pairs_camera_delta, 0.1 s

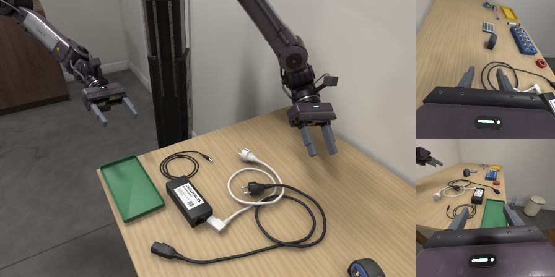R -247 -58 829, 59 68 -43, -75 28 -59, 80. L 279 29 728, 18 93 -32, -93 5 -37, 51. Camera 606, 1 -79 -61

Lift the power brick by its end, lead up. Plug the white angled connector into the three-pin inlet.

R: position x=+27 y=+18 z=-11 rotation rx=+3.1 ry=+0.9 rz=+1.3 | L: position x=-33 y=+35 z=-17 rotation rx=+5.6 ry=-2.9 rz=-0.3
